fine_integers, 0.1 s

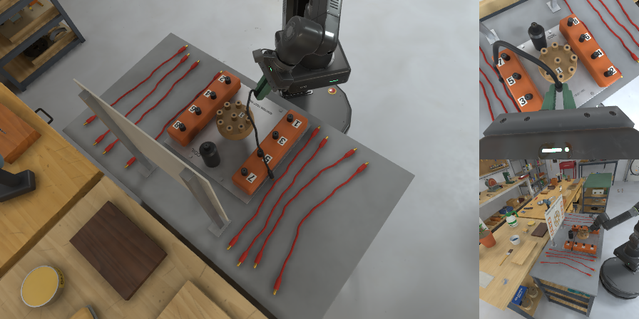R 386 -287 185, 4 -52 -85, -97 -22 9, 13. Base. Camera 970 -370 981, -43 -2 -90, 17 98 -10
38649,-28746,18493,21235,-16583,5101,1277,0,0,0

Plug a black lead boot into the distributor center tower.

39419,-34165,17751,20008,-16211,7145,13,-3,1,0
